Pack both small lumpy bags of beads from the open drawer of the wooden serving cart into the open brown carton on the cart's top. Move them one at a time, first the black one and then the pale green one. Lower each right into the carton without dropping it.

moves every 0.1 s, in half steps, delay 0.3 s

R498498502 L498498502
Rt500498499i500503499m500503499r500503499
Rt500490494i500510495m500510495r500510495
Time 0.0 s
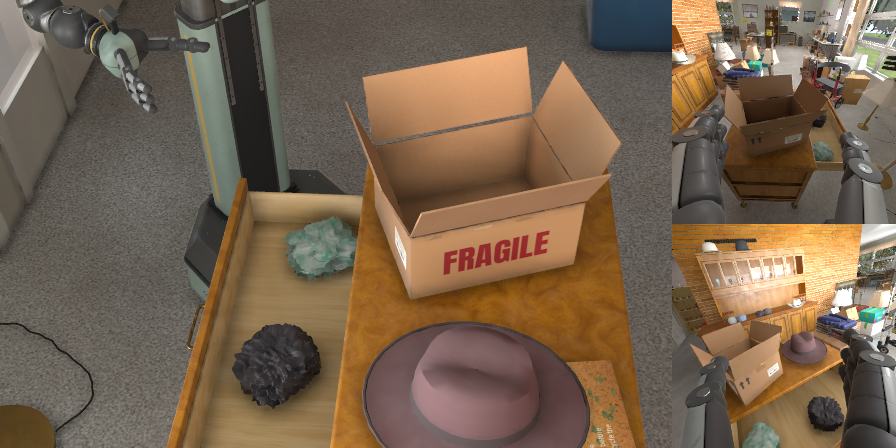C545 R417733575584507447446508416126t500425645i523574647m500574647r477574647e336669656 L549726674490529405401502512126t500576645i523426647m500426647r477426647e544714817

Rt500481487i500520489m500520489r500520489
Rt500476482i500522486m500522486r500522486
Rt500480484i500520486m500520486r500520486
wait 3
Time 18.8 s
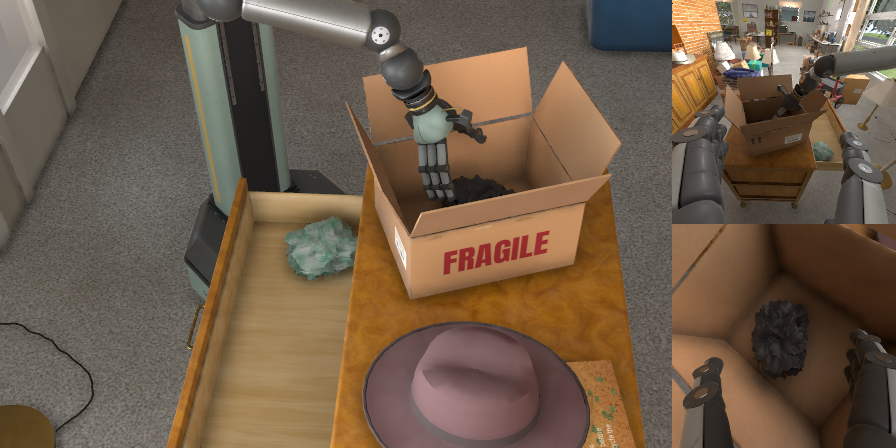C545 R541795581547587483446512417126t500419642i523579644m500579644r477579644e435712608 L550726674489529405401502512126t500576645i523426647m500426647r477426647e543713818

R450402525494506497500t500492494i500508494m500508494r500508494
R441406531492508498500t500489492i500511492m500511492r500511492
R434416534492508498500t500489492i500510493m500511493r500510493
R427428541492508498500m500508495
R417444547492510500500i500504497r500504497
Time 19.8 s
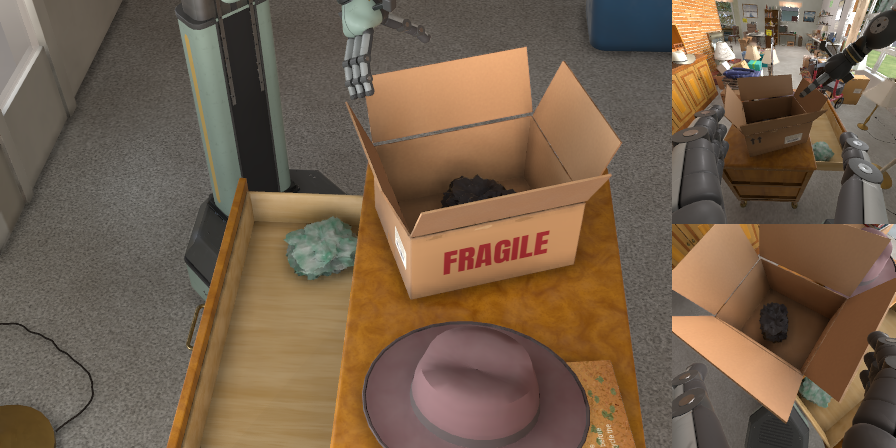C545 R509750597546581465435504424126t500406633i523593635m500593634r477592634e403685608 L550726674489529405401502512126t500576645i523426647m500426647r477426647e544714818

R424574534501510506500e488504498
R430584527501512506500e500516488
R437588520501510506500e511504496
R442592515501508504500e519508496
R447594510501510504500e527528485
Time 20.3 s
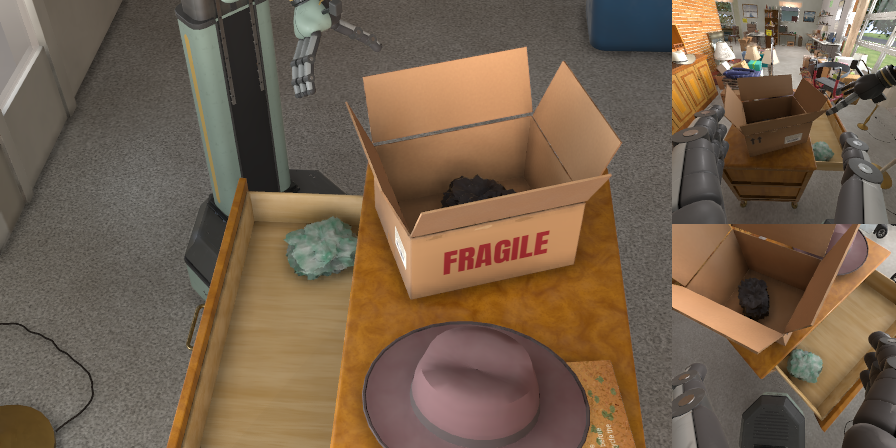C545 R486762608540581457427499431126t500406632i523593634m500593634r477592634e394682609 L550726674489529405401502512126t500576645i523426647m500426647r477426647e544714818

R452600507503510507500e535546476
R459602502503508507500e538556475
R466604497503508505500e530574469
R471606494503508505500
R476608489503508505500
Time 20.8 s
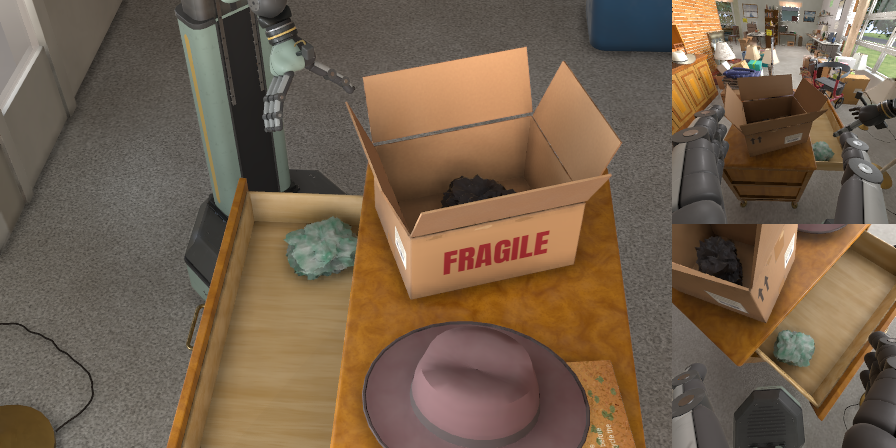C545 R471788612531583455421496438126t500406632i523593634m500593634r477592634e400689606 L550726674489529405401502512126t500576645i523426647m500426647r477426647e544714818

R483604484504508503500
R489600482504508503500e498600477
R494590480502506502500e487600481
R497568485502504502500e487572491
R500542490502502500500e493540495
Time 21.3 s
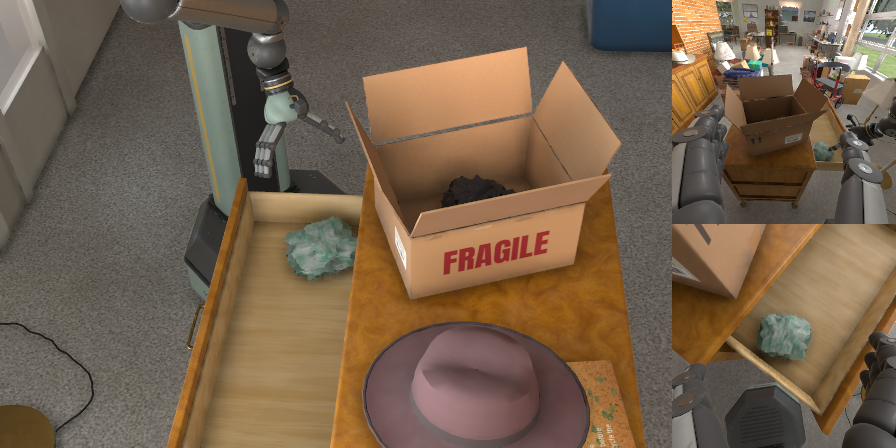C545 R464818610524586455417494444126t500406632i523593634m500593634r477592634e406710598 L550726674489529405401502512126t500576645i523426647m500426647r477426647e544714818

R501518496e496512499
R498504500e498502500
hold
hold
hold
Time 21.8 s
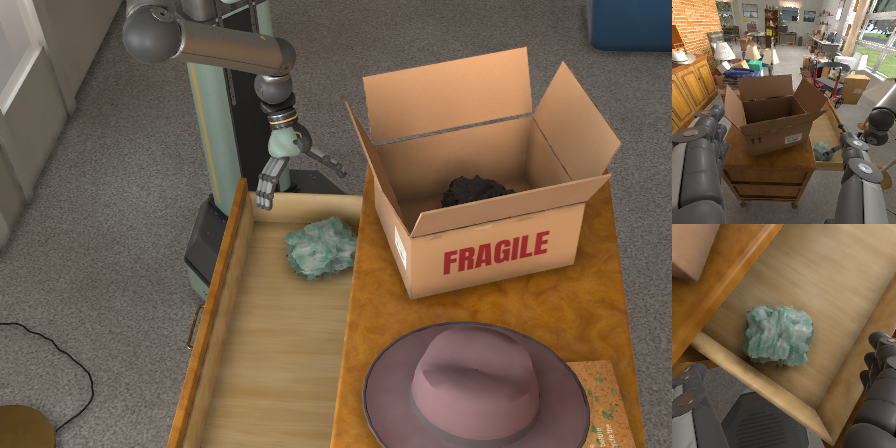C545 R464834606521587456415494447126t500406632i523593634m500593634r477592634e405726596 L550726674489529405401502512126t500576645i523426647m500426647r477426647e544714818

hold
R500500500
R502500500
hold
hold
hold
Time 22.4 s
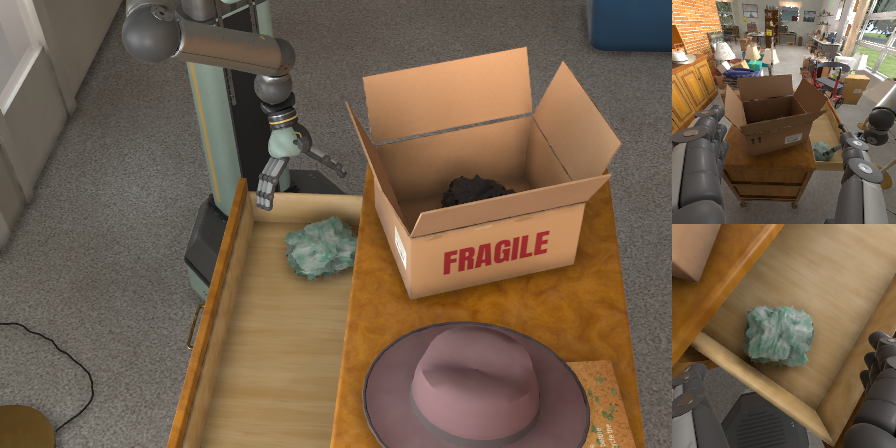C545 R464834606521587456415494447126t500406632i523593634m500593634r477592634e404726596 L550726674489529405401502512126t500576645i523426647m500426647r477426647e544714818

R500512498500504500500
R505530493500508500500
R513554488500512500500e510562500
R518572483500514498500
R514584480500510498500
R512582478
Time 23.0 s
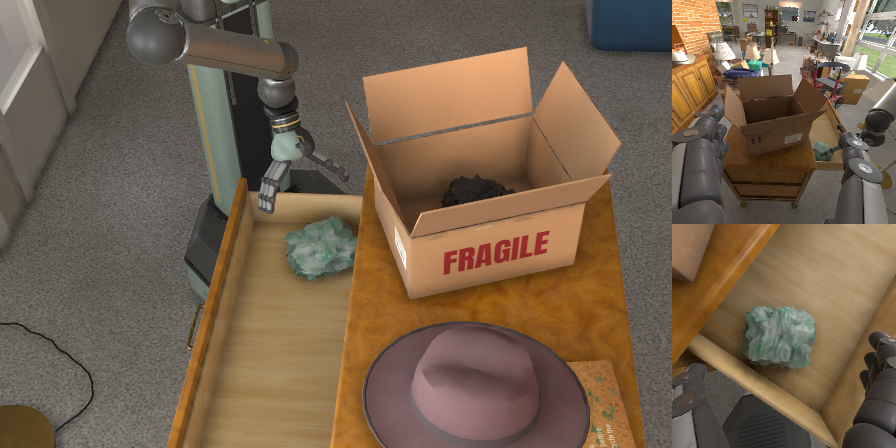C545 R465838605520587455414494450126t500406632i523593634m500593634r477592634e407729596 L550726674489529405401502512126t500576645i523426647m500426647r477426647e544714818

R508572479500502500500
R507554483t500503502i500498501m500499500r500498501e502540509
R504542489t500506505i500495504m500496503r500495504
R500530490i500495504m500495503r500495504
R499516496i500495503m500496503
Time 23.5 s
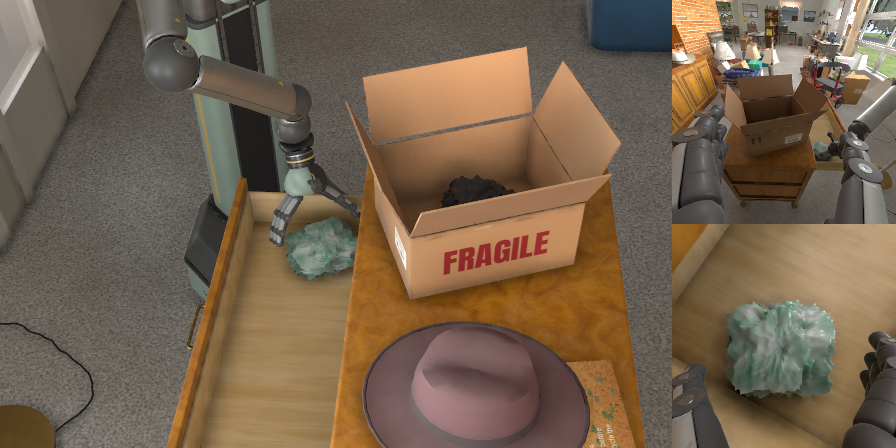C545 R469859600516587454410494456126t500406632i523593634m500593634r477592634e410745598 L550726674489529405401502512126t500576645i523426647m500426647r477426647e544714818

R498504500t500504502i500498501r500499500
Rt500503501i500498501m500497502r500498501
Rt500506503m500499501
Rt500508505i500496503m500496503r500495504
Rt500510507i500493505m500493505r500492506
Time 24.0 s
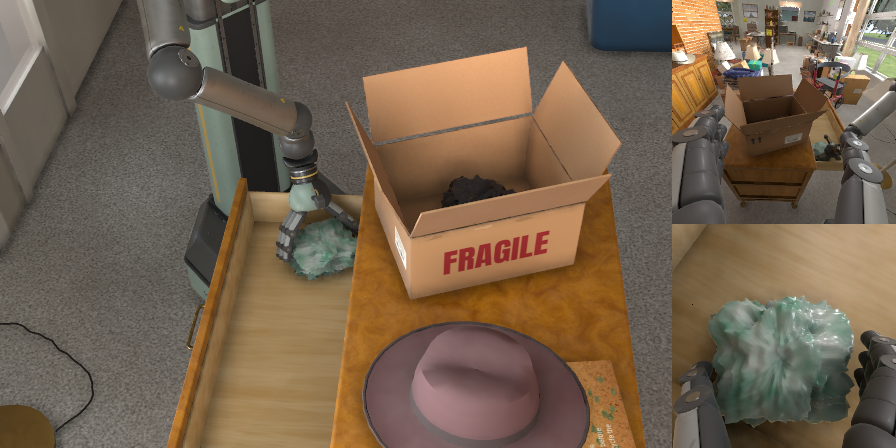C545 R470866598517587454410494456126t500411637i523587638m500588637r477587638e410750599 L550726674489529405401502512126t500576645i523426647m500426647r477426647e544714818

Rt500510507i500490507m500489507r500490507
Rt500511506i500489507m500487507r500488506
R498500500t500513504i500488504m500486505r500487504
Rt500501500i500487502m500486503r500486502
Rt500498499i500488501r500490501
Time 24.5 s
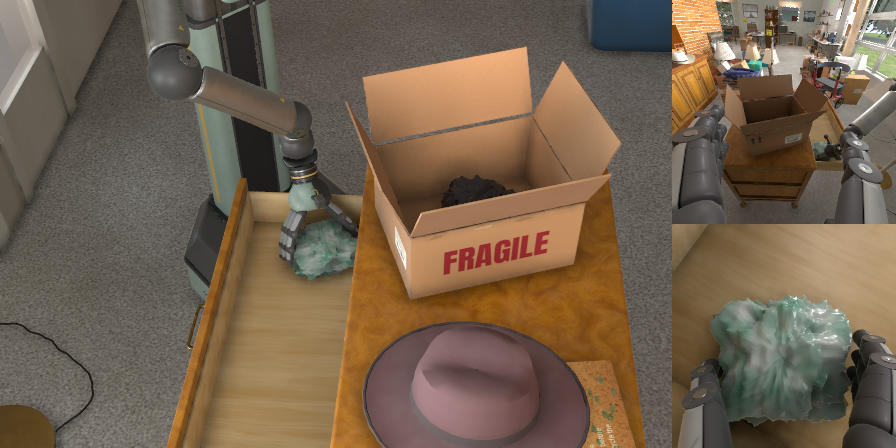C545 R470866598517587454410494456126t500417641i523580643m500582642r477580643e410750599 L550726674489529405401502512126t500576645i523426647m500426647r477426647e544714818

Rt500495498i500489501m500491501r500490501
Ri500489501m500490501r500490501
Ri500487501m500488501r500487501
Rt500502501i500486501m500487501r500486501
Ri500486501m500487501r500486501
